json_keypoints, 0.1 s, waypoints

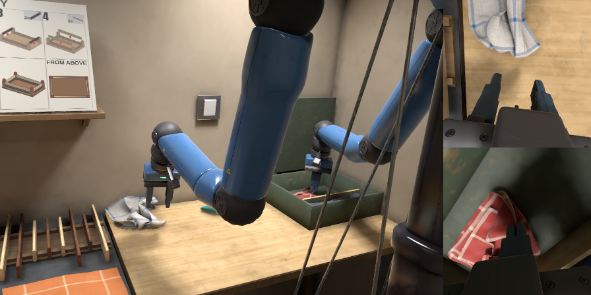R 582 -351 55, 7 1 -100, -61 -79 -5, 2. L 536 269 108, 31 0 -95, -17 -98 -6, 44. Base. Camera -424 577 549, 85 -45 -26, -45 -89 5
{"right": {"points": [573.3, -351.6, 174.4, 588.9, -342.3, 55.3, 575.6, -359.6, 54.2]}, "left": {"points": [498.7, 268.7, 221.8, 530.4, 237.6, 105.8, 541.1, 300.7, 109.5]}, "base": [0.0, 0.0, 0.000]}

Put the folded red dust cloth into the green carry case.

{"right": {"points": [576.2, -343.8, 192.2, 590.2, -335.3, 72.8, 577.7, -350.9, 72.0]}, "left": {"points": [498.7, 268.5, 222.3, 530.3, 237.6, 106.2, 541.1, 300.7, 110.1]}, "base": [0.3, 0.0, 0.000]}
